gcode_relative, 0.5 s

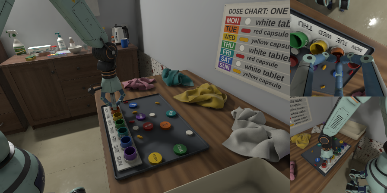R 376 99 831, 0 0 -100, 35 94 0, 10, tips 0 -15 133, 10 7 133, -11 7 132. Camera 157 -511 1220, 47 74 -48, 83 -56 -6

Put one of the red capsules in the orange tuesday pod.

G91 G1 X0.1 Y0.5 Z-3.4 A0.0 B0.0 C0.0 S7.0
M100 (thumb) 0.0 -0.4 0.9
M100 (index) 0.1 1.3 0.5
M100 (middle) -1.1 0.3 0.8
